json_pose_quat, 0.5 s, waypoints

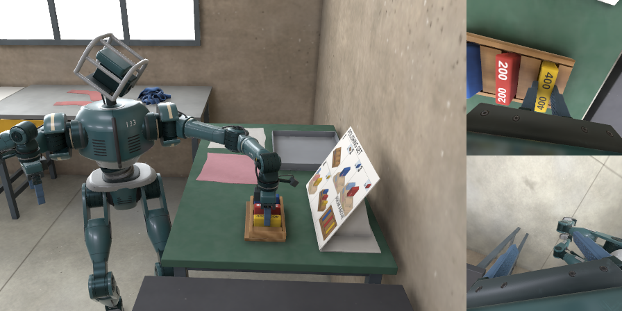R 346 -268 156, 0 -1 -100, -95 -31 0, 110. L 580 445 59, -1 0 -100, 94 -34 -1, 25. Base. Camera 1651 7 830, -87 26 -42, 29 96 -1
{"right": {"position": [0.346, -0.268, 0.156], "rotation": [0.005, 0.810, -0.586, 0.004], "gripper": 0.110}, "left": {"position": [0.580, 0.445, 0.059], "rotation": [0.003, -0.819, -0.574, 0.002], "gripper": 0.025}, "base": [0.000, 0.000, 0.000]}

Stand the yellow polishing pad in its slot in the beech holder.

{"right": {"position": [0.347, -0.268, 0.156]}, "left": {"position": [0.580, 0.445, 0.058], "gripper": 0.052}}
